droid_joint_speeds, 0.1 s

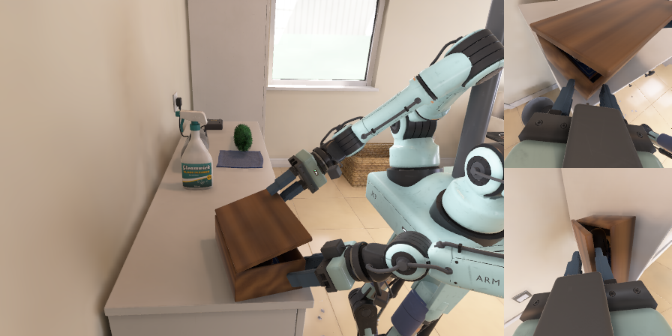R joints -89 68 -68 134 -17 -34 148, 418 41 135, 80 20 -56, -54 -14 -83, 28. L joints -88 -71 -103 132 -111 23 10, 385 215 47, 64 -51 -57, -62 -79 0, 49. Torso joints 338. Camera 532 723 503, -7 -92 -40, -100 7 2

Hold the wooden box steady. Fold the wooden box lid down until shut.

[0.07, 0.23, 0.10, 0.03, 0.17, -0.19, 0.03, 0.70, -0.01, 0.01, 0.02, -0.01, 0.02, 0.00, 0.00, 0.48, -0.005]
